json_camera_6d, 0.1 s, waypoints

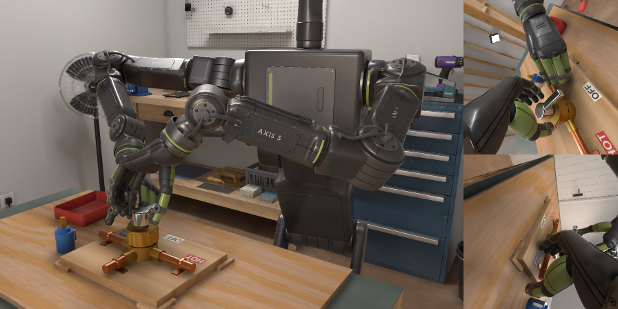R -214 140 869, -36 87 -33, 82 13 -56, 71, tips 15 3 125, 19 88 125, 4 90 125, -12 91 122, -27 92 108. L -158 103 758, -20 98 -5, 82 14 -55, 49, tips 15 -15 124, 21 -79 125, 4 -79 125, -12 -80 122, -28 -82 109. Base. Camera 405, -1 -97 -26
{"right": {"position": [-0.214, 0.140, 0.869], "rotation": [0.443, 0.468, 0.765, 0.820, 0.132, -0.556], "gripper": 0.071, "thumb": [0.015, 0.003, 0.125], "index": [0.019, 0.088, 0.125], "middle": [0.004, 0.090, 0.125], "ring": [-0.012, 0.091, 0.122], "little": [-0.027, 0.092, 0.108]}, "left": {"position": [-0.158, 0.103, 0.758], "rotation": [0.530, 0.155, 0.833, 0.824, 0.139, -0.550], "gripper": 0.049, "thumb": [0.015, -0.015, 0.124], "index": [0.021, -0.079, 0.125], "middle": [0.004, -0.079, 0.125], "ring": [-0.012, -0.080, 0.122], "little": [-0.028, -0.082, 0.109]}, "base": [0.000, 0.000, 0.000]}

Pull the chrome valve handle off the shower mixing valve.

{"right": {"position": [-0.217, 0.143, 0.871], "rotation": [0.439, 0.460, 0.772, 0.821, 0.143, -0.552], "gripper": 0.072, "thumb": [0.015, 0.003, 0.124], "index": [0.023, 0.091, 0.126], "middle": [0.004, 0.090, 0.125], "ring": [-0.012, 0.093, 0.122], "little": [-0.027, 0.093, 0.108]}, "left": {"position": [-0.158, 0.103, 0.757], "rotation": [0.534, 0.157, 0.831, 0.819, 0.146, -0.555], "gripper": 0.049, "thumb": [0.015, -0.014, 0.124], "index": [0.021, -0.079, 0.125], "middle": [0.004, -0.079, 0.125], "ring": [-0.012, -0.081, 0.122], "little": [-0.027, -0.083, 0.109]}, "base": [0.000, 0.000, 0.001]}
